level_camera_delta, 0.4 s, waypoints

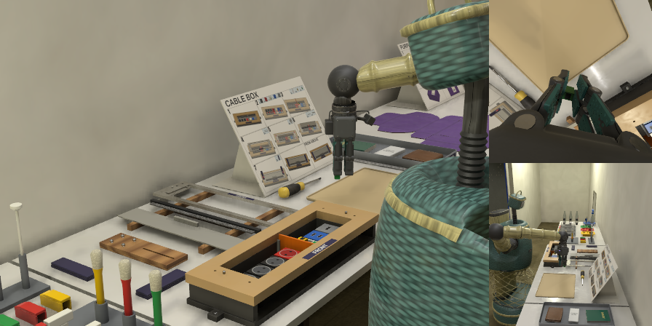R 251 587 1799, 0 100 0, -5 0 -100, 18. Base. Camera 698, -1 30 95, 100 2 0

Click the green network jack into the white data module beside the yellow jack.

R448484359499450500482 B500500500
